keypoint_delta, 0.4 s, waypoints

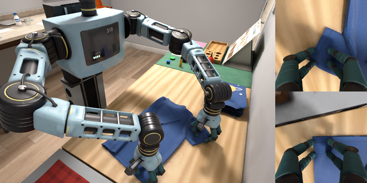R 30 568 312, -1 100 0, -74 -1 67, 29, tips 18 -23 131, 19 22 131, -19 22 131, -19 -22 131. L 276 568 475, 0 100 0, -73 1 68, 29, tips 18 23 131, 19 -22 130, -19 -22 131, -19 23 131. Base. Camera 584, 0 58 81, 100 0 0

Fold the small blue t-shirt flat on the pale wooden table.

R496503502482500518524501480t500526489i500463483m500462482r500537482 L502503499519499481477500521t500474489i500536484m500536482r500464482 B499500500
